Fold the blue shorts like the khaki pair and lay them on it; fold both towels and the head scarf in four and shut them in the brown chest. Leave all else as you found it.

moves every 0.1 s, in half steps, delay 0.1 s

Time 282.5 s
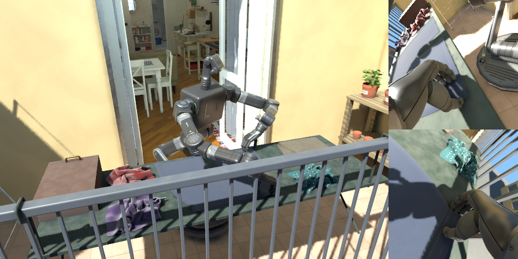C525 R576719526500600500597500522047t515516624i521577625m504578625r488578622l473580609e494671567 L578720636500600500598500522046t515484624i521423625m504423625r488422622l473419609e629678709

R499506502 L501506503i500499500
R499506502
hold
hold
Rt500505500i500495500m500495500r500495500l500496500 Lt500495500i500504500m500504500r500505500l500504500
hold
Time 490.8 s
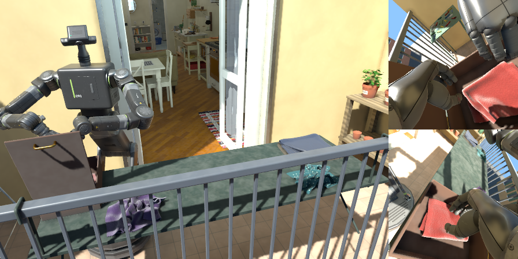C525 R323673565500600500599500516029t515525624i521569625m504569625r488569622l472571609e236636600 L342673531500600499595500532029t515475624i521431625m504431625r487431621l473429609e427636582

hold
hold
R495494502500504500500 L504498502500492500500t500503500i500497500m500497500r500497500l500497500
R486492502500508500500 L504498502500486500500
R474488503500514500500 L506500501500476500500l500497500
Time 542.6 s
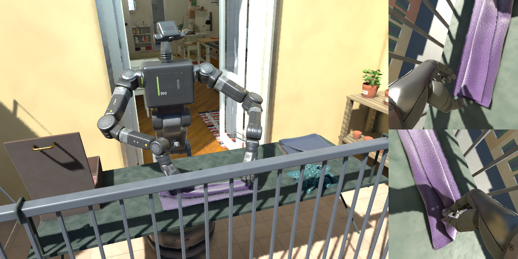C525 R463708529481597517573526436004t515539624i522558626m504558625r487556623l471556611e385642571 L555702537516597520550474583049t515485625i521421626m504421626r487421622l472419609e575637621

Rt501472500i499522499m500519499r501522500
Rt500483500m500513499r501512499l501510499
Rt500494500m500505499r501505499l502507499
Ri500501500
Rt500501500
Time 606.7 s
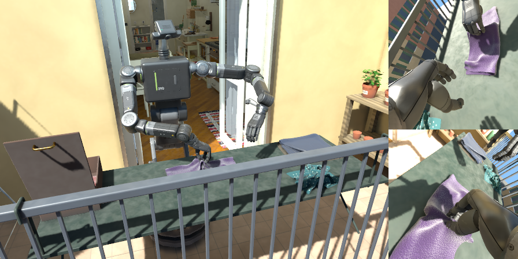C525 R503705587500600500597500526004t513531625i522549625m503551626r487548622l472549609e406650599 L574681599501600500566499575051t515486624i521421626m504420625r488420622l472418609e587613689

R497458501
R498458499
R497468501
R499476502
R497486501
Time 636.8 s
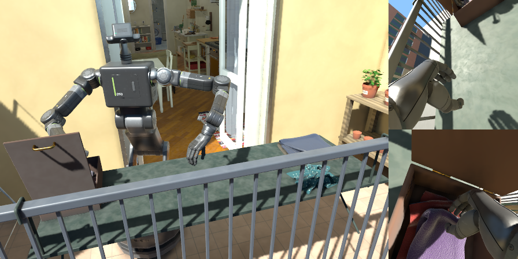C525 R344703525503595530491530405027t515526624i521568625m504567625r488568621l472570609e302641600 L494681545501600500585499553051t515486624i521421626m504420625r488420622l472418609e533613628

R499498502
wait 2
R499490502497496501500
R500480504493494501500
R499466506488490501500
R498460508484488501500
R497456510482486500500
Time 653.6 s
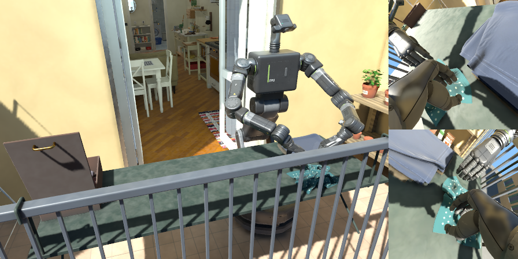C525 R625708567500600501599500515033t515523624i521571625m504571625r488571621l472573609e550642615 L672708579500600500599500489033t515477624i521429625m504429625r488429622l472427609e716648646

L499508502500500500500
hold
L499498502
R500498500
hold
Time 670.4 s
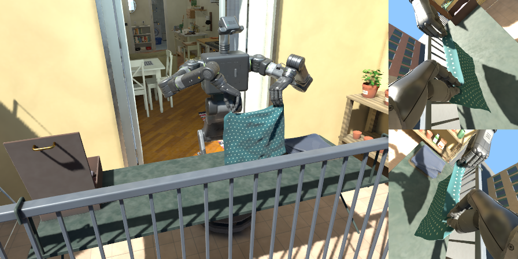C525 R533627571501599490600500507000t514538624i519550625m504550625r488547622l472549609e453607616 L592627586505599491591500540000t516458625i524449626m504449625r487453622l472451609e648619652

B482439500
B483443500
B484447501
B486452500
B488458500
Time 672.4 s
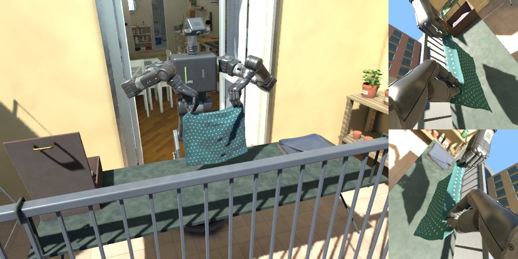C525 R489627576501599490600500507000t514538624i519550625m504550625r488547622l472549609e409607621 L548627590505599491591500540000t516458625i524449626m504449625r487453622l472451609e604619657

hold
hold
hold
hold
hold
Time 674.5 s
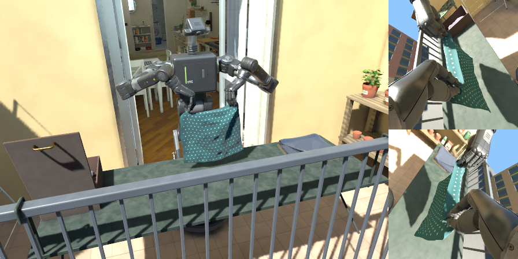C525 R485632592501600492600500507000t514538624i519550625m504550625r488547622l472549609e399612627 L544632606503600493591500540000t516458625i524449626m504449625r487453622l472451609e610625664

R488518543 L489520544
R488520541 L490520542
R490522542 L491522540
R492524538 L492524538
R493522532e481504515 L493520532
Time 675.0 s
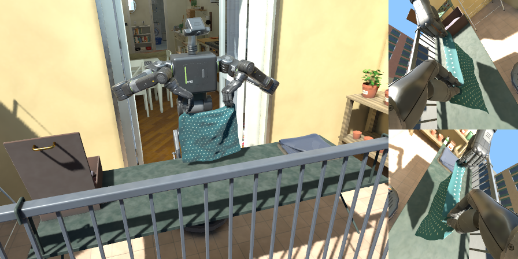C525 R483638602500600493600500507000t514538624i519550625m504550625r488547622l472549609e393614631 L542637616503600493592500540000t516458625i524449626m504449625r487453622l472451609e613629670

R496516522e482500513 L495516524
R497508514 L498508513
hold
hold
hold
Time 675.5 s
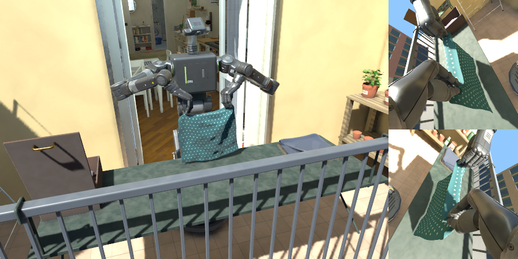C525 R482640605500600493600500507000t514538624i519550625m504550625r488547622l472549609e390614633 L541640619503600494592500540000t516458625i524449626m504449625r487453622l472451609e614630672

hold
hold
R500502500 L500504500
R502510496 L502510496
R504520491501500498500 L504520493
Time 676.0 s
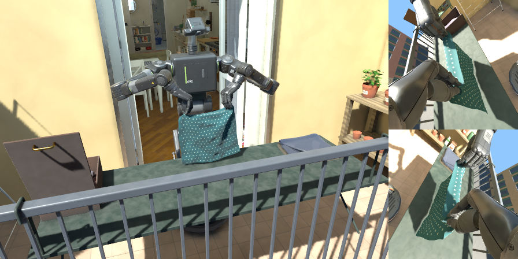C525 R482641604500600493600500507000t514538624i519550625m504550625r488547622l472549609e391615633 L541641619503600494592500540000t516458625i524449626m504449625r487453622l472451609e614630673

R507524486 L506524487
R507526481 L508526484
R507522481 L508524479
R507520477 L507520477
R508516475 L506518474
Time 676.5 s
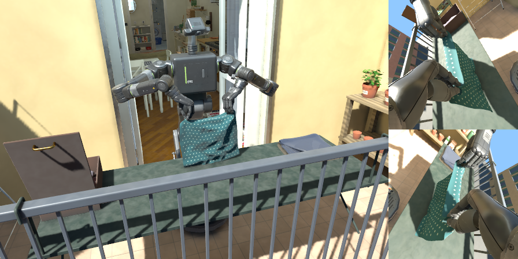C525 R484647599501600493600499507000t514538624i519550625m504550625r488547622l472549609e393618632 L543647614503600494592500540000t516458625i524449626m504449625r487453622l472451609e613633673

R507514472 L506514474
R507512472 L507512472
R507512472 L507510472
R507512472 L508512470
R507512472 L508512470
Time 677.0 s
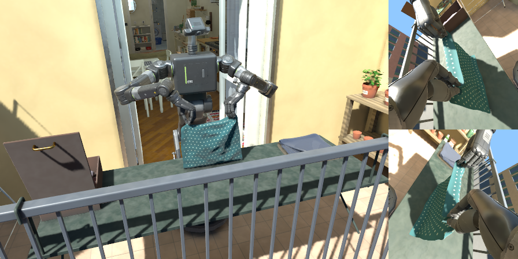C525 R486651592501600493600499507000t514538624i519550625m504550625r488547622l472549609e397620629 L545651606503600494592500540000t516458625i524449626m504449625r487453622l472451609e611634671

R506510470 L508510470
R506510470 L506510470
R508510470 L508510470
R508510470 L508510470
R508510470 L508508470
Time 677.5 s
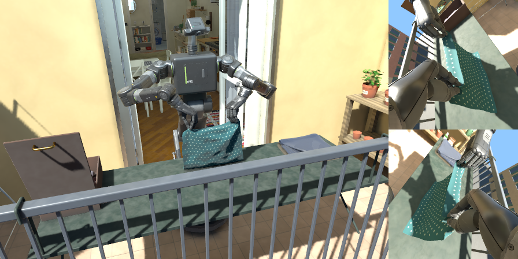C525 R488654584501600494600499507000t514538624i519550625m504550625r488547622l472549609e402621627 L547654598503600494592500540000t516458625i524449626m504449625r487453622l472451609e608635668

R506508470 L508508470
R508508470 L508508470
R508508470 L508508470
R508508470 L506508470
R506508470 L508508470
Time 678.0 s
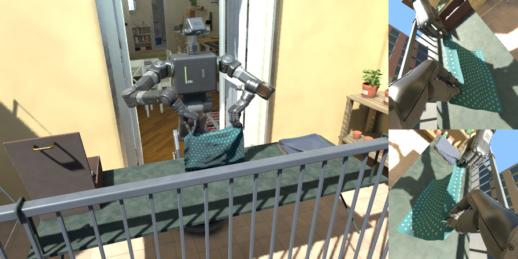C525 R490657576501600494600499507000t514538624i519550625m504550625r488547622l472549609e408622624 L549657590503600494592500540000t516458625i524449626m504449625r487453622l472451609e605634664

R508506470 L507506472
R505504476 L507504477
R505502485 L504502482
R502500492 L502500492
hold
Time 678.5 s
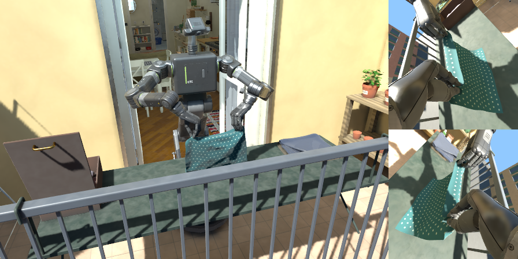C525 R491659570501600493600499507000t514538624i519550625m504550625r488547622l472549609e413622622 L550658585503600494592500540000t516458625i524449626m504449625r487453622l472451609e602634661

hold
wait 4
L499498502
L500498500
R502500501500502500500 L502500496
R503502499499504502500 L504504491
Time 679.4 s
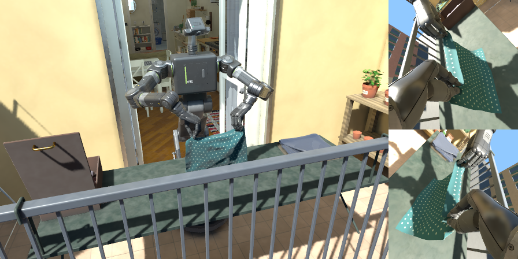C525 R491658570501600493600499507000t514538624i519550625m504550625r488547622l472549609e413622622 L550658584503600494592500540000t516458625i524449626m504449625r487453622l472451609e602634661

R504508497497508501500 L506508483498502499500
R504510496497508501500e497498501 L509510478
R505512494497510501500 L510512476496504498500
R506512492496510500500 L510512476496504500500
R505514494496510500500 L510514476496504500500
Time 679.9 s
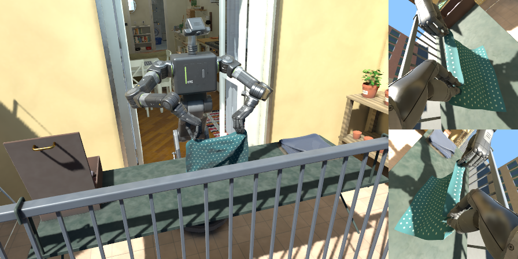C525 R492661568500600492600500500000t514538624i519550625m504550625r488547622l472549609e413622622 L552661579504600492592500538000t516458625i524449626m504449625r487453622l472451609e599634659

R504514493496510500500 L510514476496504498500
R504514491498510499500 L507516477496504498500
R505516489497510501500 L507516477
R505518489497510501500 L507516477496502498500
R504516488496510500500 L507516477496504498500
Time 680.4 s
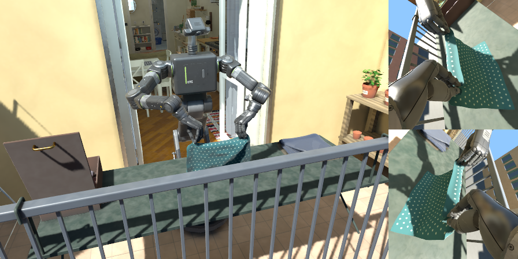C525 R494665565499599489600501492000t514538624i519550625m504550625r488547622l472549609e414624622 L554666573504599490593500536000t516458625i524449626m504449625r487453622l472451609e596633656

R503518490496510500500 L506518479496504498500
R502518487496510500500 L504518479496504498500
R502520487497508501500 L504518479
R502518487497506501500 L504520478498502499500
R502520487 L504520478
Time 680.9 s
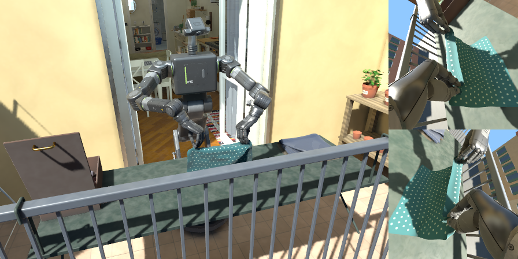C525 R494671562497599487599500484000t514538624i519550625m504550625r488547622l472549609e415626622 L556671567505599487595500533000t516458625i524449626m504449625r487453622l472451609e591633652

R501520485 L504520479
R502522483 L501520480
R502520483 L501522480498500499500
R502522483 L503522481
R501522480 L502522483
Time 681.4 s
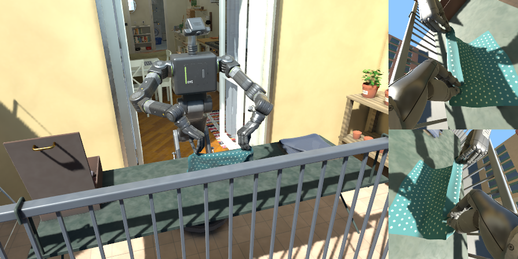C525 R495676557497599486599501483000t514538624i519550625m504550625r488547622l472549609e419628622 L556677561505599487595500532000t516458625i524449626m504449626r487453622l472451609e585631648

R503524481 L502522483
R501522480 L500522482
R500522482 L502522483
R500522482 L500522487
R500520487 L500516491
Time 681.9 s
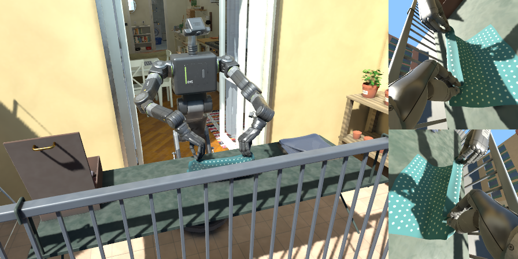C525 R495683552497599486599501483000t514538624i519550625m504550625r488547622l472549609e425630621 L557683556505599487595500532000t516458625i524449626m504449626r487453622l472451609e576627643

R500512491 L498512495
R499504497
hold
R499498502
hold
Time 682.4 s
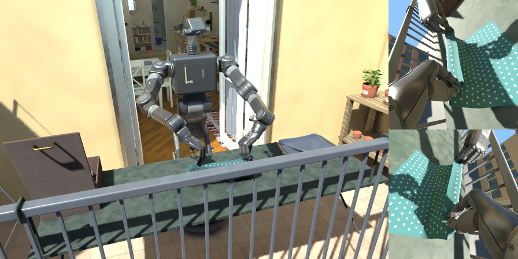C525 R495685550497599486599501483000t514538624i519550625m504550625r488547622l472549609e427631621 L557685554505599487595500532000t516458625i524449626m504449626r487453622l472451609e572625641

hold
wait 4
R500498509503500499500 L501498512502500501500
R501500516503498499500 L503500517504500502500
R501502525505496498500 L503504526505500503500
R501504530505494498500 L503504530505500503500
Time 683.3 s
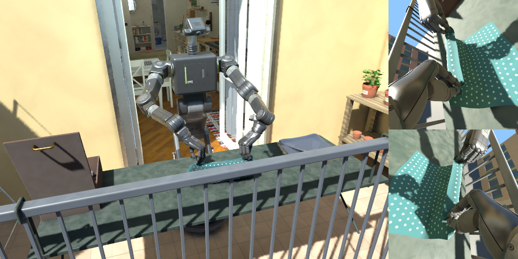C525 R495686552498599487599500484000t514538624i519550625m504550625r488547622l472549609e426632621 L557686556504599488595500532000t516458625i524449626m504449625r487453622l472451609e575627642

R500506531507494499500 L503506535505500503500
R502508532507494499500 L504508533507500504500
R500510531507494499500e492502503 L502510532507500504500
R500510531507492499500 L500510531507500504500
R498510530507494499500 L500512531506500501500
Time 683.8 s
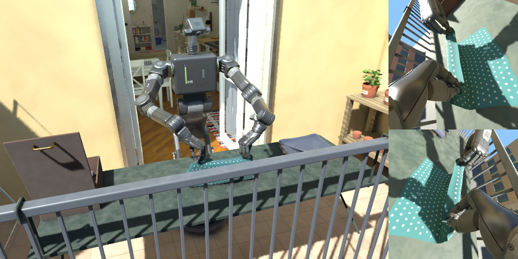C525 R495688559499600493599500489000t514538624i519550625m504550625r488547622l472549609e423633622 L557688563502600494595500532000t516458625i524449626m504449625r487453622l472451609e582634648

R500512531507496499500 L498512530506500501500
R496516530 L499514529e520514519
R497518528 L499516529
R497518528 L499518529
R500518527 L497518528
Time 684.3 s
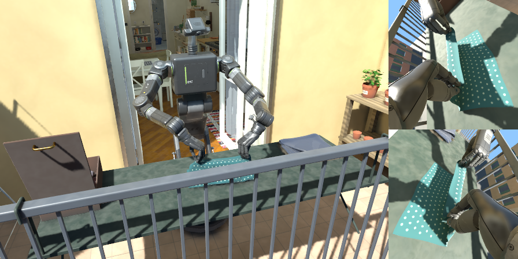C525 R495692566500600497600500492000t514538624i519550625m504550625r488547622l472549609e420636625 L557692570501600497595500532000t516458625i524449626m504449625r487453622l472451609e587639653

R498520526 L498522526
R496522525 L496522525
R497520523 L497522523
R496522525 L499520524
R499520524 L498520526
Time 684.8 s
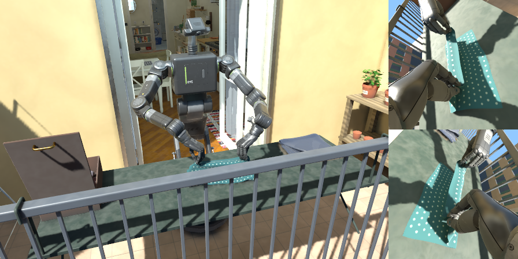C525 R495698572500600497600500492000t514538624i519550625m504550625r488547622l472549609e417639627 L557698576501600497595500532000t516458625i524449626m504449625r487453622l472451609e590644658

R496524525 L498522526
R499522524500498500500 L497522523
R499522524 L497522523
R499522524 L497522523
R497522523 L499522524
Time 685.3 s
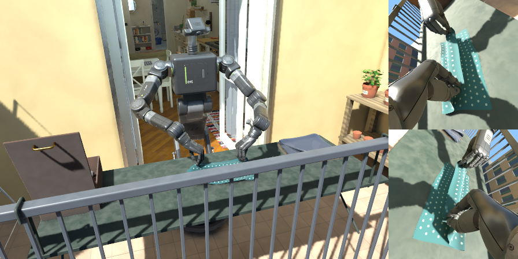C525 R494704578500600497600500493000t514538624i519550625m504550625r488547622l472549609e414642630 L556704581501600497595500532000t516458625i524449626m504449625r487453622l472451609e592648664

R497522523 L499522524
R497522523 L497522523
R497522523 L497522523
R498522521 L498522521
R500518518 L500518518
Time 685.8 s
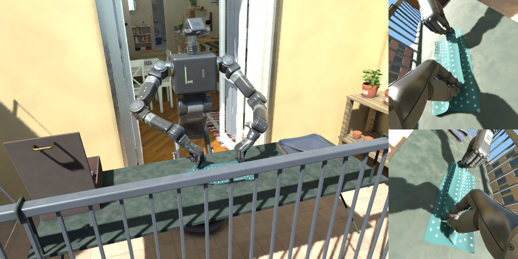C525 R494710583500600497600500493000t514538624i519550625m504550625r488547622l472549609e413645633 L556710587501600497595500532000t516458625i524449626m504449625r487453622l472451609e594652668

R500512513 L500514513
R500506509 L500506509
hold
R499498502
hold
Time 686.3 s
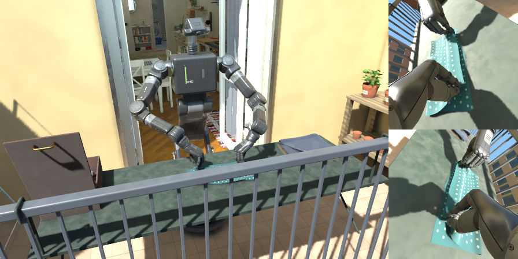C525 R494713585500600497600500493000t514538624i519550625m504550625r488547622l472549609e412646634 L556713589501600497595500532000t516458625i524449626m504449625r487453622l472451609e594653670

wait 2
R499502502 L499500502
R498506504 L499504502500502500500
R498510504503498499500 L498510504502504501500
R498512504503496499500 L500512504504504502500
R498514504503496499500 L500514504504504502500
R496516504 L501514503502504501500
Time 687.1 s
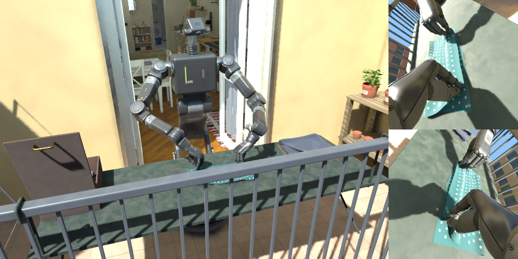C525 R494715585500600498600500494000t514538624i519550625m504550625r488547622l472549609e413648634 L556715590500600499595500530000t516458625i524449626m504449625r487453622l472451609e592653668

R496512504502498501500 L499512502502504501500
R496510504502498501500 L501508503
hold
hold
hold
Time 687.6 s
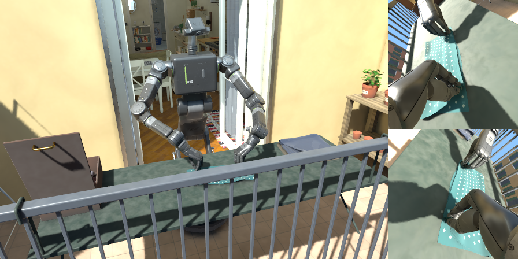C525 R493718586500600500600500496000t514538624i519550625m504550625r488547622l472549609e414649635 L556718590500600500596500528000t516458625i524449626m504449625r487453622l472451609e591654668

hold
R499500502 L499500502
L499502502
R499502502 L499504502
R500502500 L501504503
R500504500
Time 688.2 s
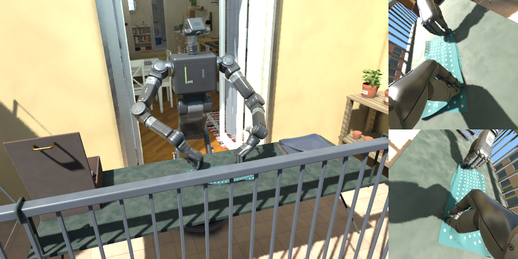C525 R493719586500600500600500496000t514538624i519550625m504550625r488547622l472549609e414649635 L556719590500600500596500528000t516458625i524449626m504449625r487453622l472451609e591654668

R499502502 L499504502
R499502502
R499502502
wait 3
Rt504526489i500486494m500496497r499503500l500502500 L501502503t502475488i495514494m501505497r500498500l500498500
R496502503t502509496i501501500m500507500r499511501l498511501 L504502502t501493496i497502498m500494499r500492500l498490501
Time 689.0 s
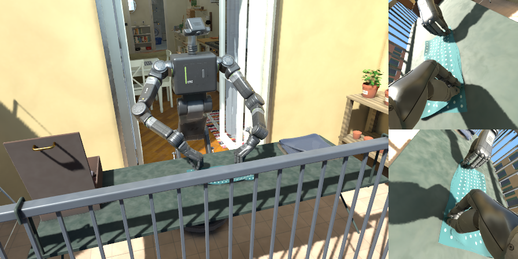C525 R493719586500600500600500496000t514538624i519550625m504550625r488547622l472549609e415649635 L556719590500600500596501528000t516458625i524449626m504449625r487453622l472451609e590654667

R493502501t501489500i502518501m500518501r499521501l499523501 L507502504t500514500i498485500m500486500r498474502l499479501
R492502503t500482500i501523500m500523501r500523500l500524500 L507502504t500523501i499481500m500482501r499475500l500478500
R492502503t501478500i500523498m500517500l502516499 L506502505t500525500i499481499m500484500r501481500
R494502504t500485500i500520498m500511500r501509499l502508499 L504500504i499481499m500485500l501492499
R492500503t500490500i500514499m500507500 L507500504t500511499i499486498m500493500l501495499
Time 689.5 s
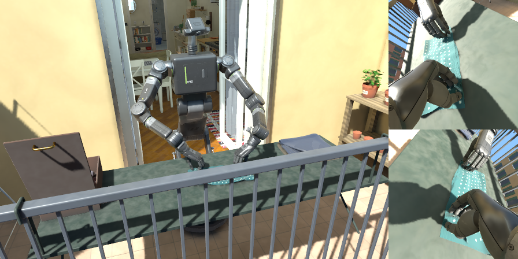C525 R492719586500600500600500495034t515522624i521571625m504571625r487572622l472574610e414649635 L557719590500600500596500528033t515478624i521431625m504430625r487426622l472427610e591654668

R492500503i500509499 L507498504i499489498m500498500l501497500
R492500503i500499501r500501500 L507498504i500494499
R492500503t500507500i500498501m500499500r500498500l500498500 L505500503t500492500i501502501r500503500l500502500
R490502502t501518498i500492501m500496500 L505502503t501479497i501511501m500503499
R490502502t502528494i500488499m500493499 L507502504t502470494i500517500m500506499
